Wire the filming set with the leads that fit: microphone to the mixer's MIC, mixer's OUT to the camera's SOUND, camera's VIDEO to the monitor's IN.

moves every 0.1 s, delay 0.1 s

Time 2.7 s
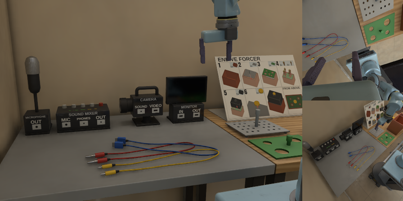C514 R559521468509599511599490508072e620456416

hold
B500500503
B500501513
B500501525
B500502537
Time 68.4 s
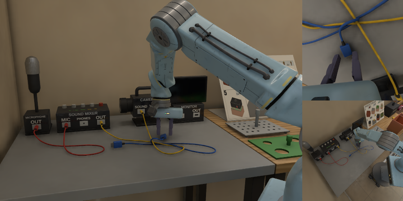C514 R507587482498599486401500514031e514494420

R500480503
R500488501
R500496501
hold
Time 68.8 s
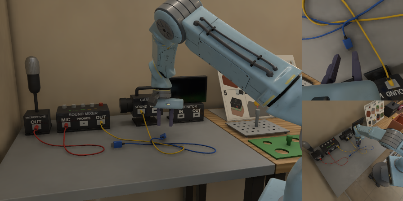C514 R508580482498599486401500514031e516490419

hold
hold
R499505498507498499503
R498509496514497499500
R497512493520496499500e483497467
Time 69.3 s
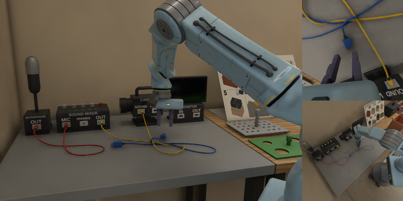C514 R507582482499600490401500513032e515490417

R498514494523496498500e481499464
R498513494519497497500
R500512497512498498500
R500512499506499499500
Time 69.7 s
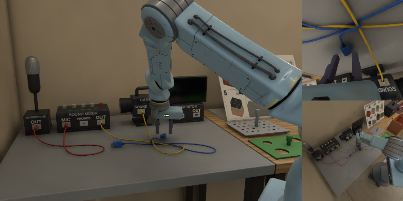C514 R506587480501598520400500507034e508489404

R500511499502500500500
R500507499
R502502500500500500466
hold
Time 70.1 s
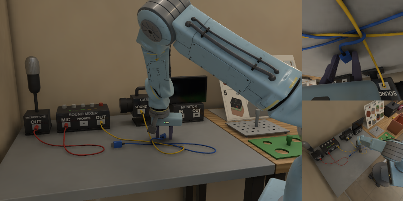C514 R506591479502597525400500506034e507491403

hold
hold
hold
hold
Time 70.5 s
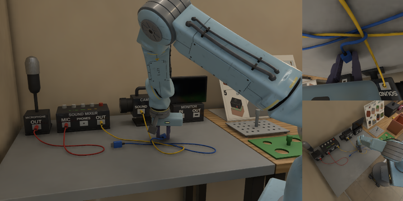C514 R507591479502597525400500506023e507491403

hold
hold
R500488501500500501500
R501476504500499503500
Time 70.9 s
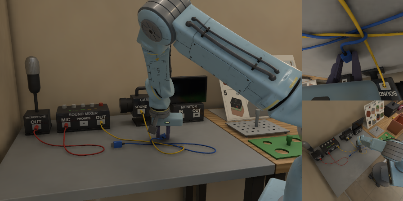C514 R507591479501597525400500506023e507491403

R504473514500494509500
R506475525500490515500
R508480531501488519500e545478538
R508486532502488520500e537491538
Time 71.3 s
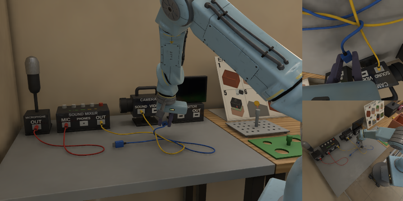C514 R509580487483596524401484496023e519480410

R508490535503489519500e534498539
R508493537503491516500e532504538
R507497535502494511500
R505501530501497505500
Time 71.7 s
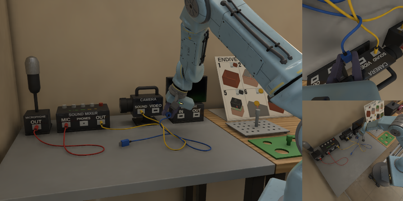C514 R512576502456587523410460480023e534479426

R504502521
R502502510
hold
R500500500
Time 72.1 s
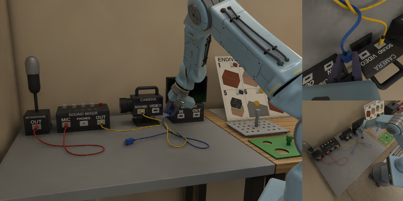C514 R513576510454586523412458479023e537483433

hold
hold
R489500500
R478501500
R474502499
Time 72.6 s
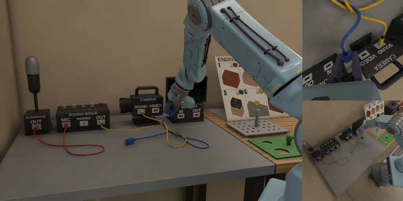C514 R512576510454586523412458479023e536484433

R477501500501500500500
R485500502
R492500505
R497500507
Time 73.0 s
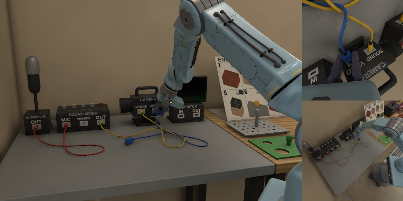C514 R502577510454586524412458478023e531486431

R498500507
R499500504
hold
hold
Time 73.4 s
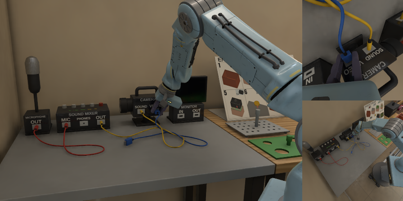C514 R501577512454586523412458479023e531488433

R499501502502500494500
R500502503504500487500
R500503503505500484500
R500503503505499484500
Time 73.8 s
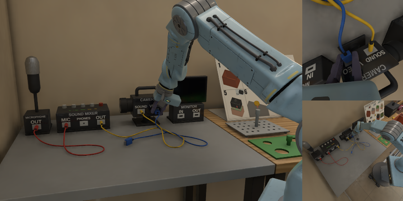C514 R501577512465590526407470478023e527489430

R500502503505499483500
R501502502505499484500
R501502502505499484500
R500501502504500485500
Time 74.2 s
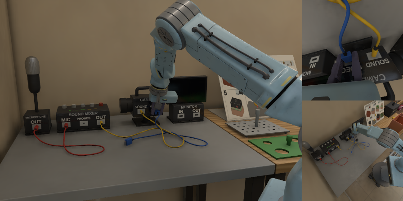C514 R502578512487594532403495476021e517494424

R499500502502500494500
R499499502500499504500
R499499502499499505500
hold
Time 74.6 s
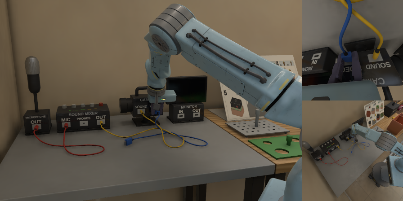C514 R502578512493594533403501477020e513497421

hold
R499499505
R499499509
R498500512
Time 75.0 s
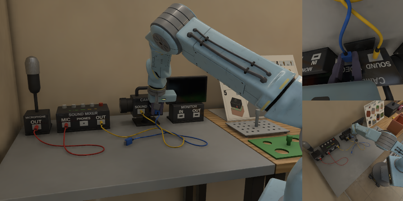C514 R502578513492595532403500477020e514497422

R498500513
R498500513
hold
hold
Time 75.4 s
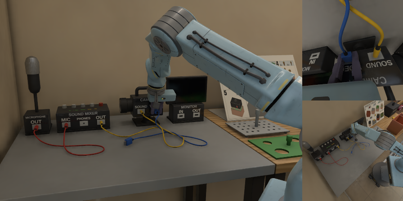C514 R502578514493595531403500477020e514499424

R500500504
R500500499e497497494
R501500498
hold
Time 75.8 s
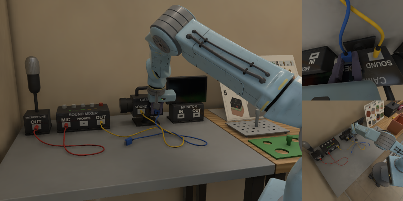C514 R502578514492594532403500476020e513498423

hold
R500500498500501500511
hold
hold
R500500500
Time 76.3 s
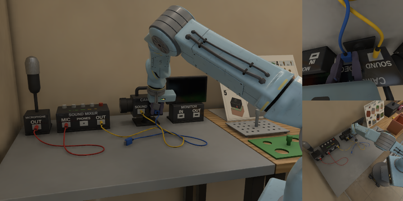C514 R502578513492594533403500476029e513498422

hold
hold
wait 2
R500491497
R500482493500499500491
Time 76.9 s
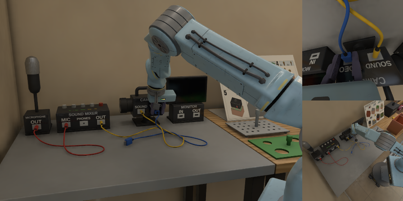C514 R502578513492594533403500477031e513498422

R499477487498493498500
R498479482495486494500
R493489477491477491500
R487500474487468489500
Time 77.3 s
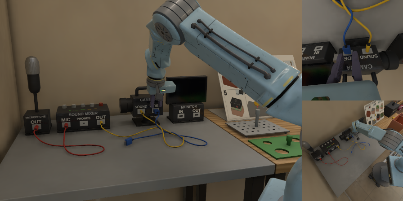C514 R501569507493596527408504462022e515491418

R486506474485463490500
R486506474484462492500e505504511
R486505474484462495500e504506511
R486506473483462497500
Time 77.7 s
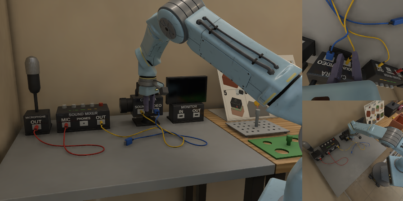C514 R494571495499600502443501418022e518490421

R487505473482463500500
R486505473482463502500
R486505473481463505500
R486504474481464507500
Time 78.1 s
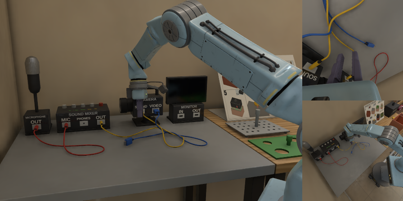C514 R488573483505597476497476403022e520494427

R486504475480465509500
R486504474480466511500
R487506474480469513500
R489508476482473514500e498518510
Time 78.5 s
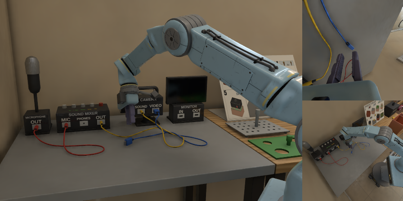C514 R482575472511587452549453427022e522501434

R493513483488482510500
R497516488494492504500
R500511494498498501500
hold
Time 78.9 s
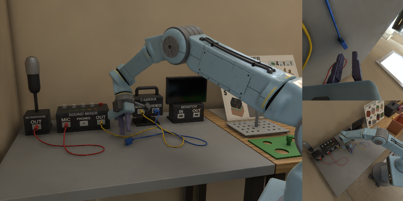C514 R479581465513580441569450448022e521507437

hold
hold
hold
R499507503
R499513504
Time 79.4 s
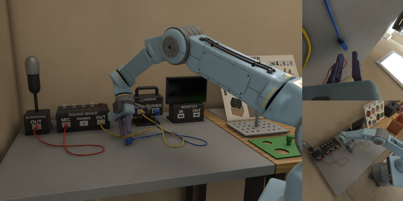C514 R479581464513580441569450448022e521507437

R499514503
R499510501
R500506501
R500503500
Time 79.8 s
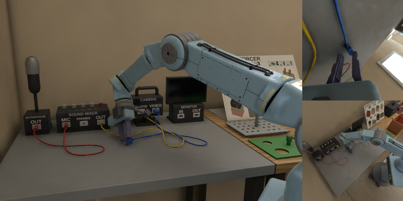C514 R479586466513580441569450448022e520511439

R502503498
R505503497
R506503496
R505504496
